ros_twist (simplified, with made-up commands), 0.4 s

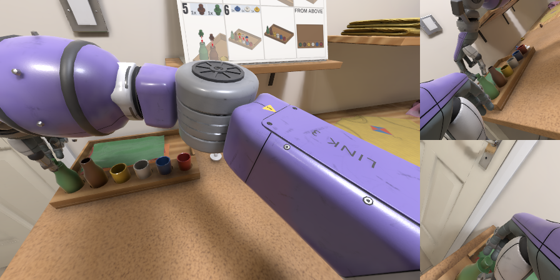R 563 251 127, 3 4 -100, 95 32 4, 28, tips 15 26 124, 24 68 125, 6 68 125, -10 40 66. L 414 389 98, 24 -24 -94, -66 67 -34, 51, tips 15 -14 124, 21 -80 125, 4 -80 125, -13 -81 122. Base. Head -17 36. Camera 215 -26 369, 77 -24 -59, -29 -96 0

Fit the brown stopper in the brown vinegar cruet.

right_twist: {linear: {x: 0.001, y: 0.003, z: 0.036}, angular: {x: -0.05, y: -0.01, z: 0.00}}
right_gripper: {position: 0.028}
right_thumb: {thumb_x: 0.000, thumb_y: 0.000, thumb_z: 0.000}
right_index: {index_x: 0.000, index_y: 0.000, index_z: 0.000}
right_middle: {middle_x: 0.000, middle_y: 0.000, middle_z: 0.000}
right_ring: {ring_x: 0.000, ring_y: 0.000, ring_z: 0.000}
left_twist: {linear: {x: 0.000, y: 0.000, z: 0.000}, angular: {x: 0.00, y: 0.00, z: 0.00}}
left_gripper: {position: 0.051}
left_thumb: {thumb_x: 0.000, thumb_y: 0.000, thumb_z: 0.000}
left_index: {index_x: 0.000, index_y: 0.000, index_z: 0.000}
left_middle: {middle_x: 0.000, middle_y: 0.000, middle_z: 0.000}
left_ring: {ring_x: 0.000, ring_y: 0.000, ring_z: 0.000}
cmd_vel: {linear: {x: 0.000, y: 0.000}, angular: {z: 0.000}}
head: {pan: 0.00, tilt: 0.00}
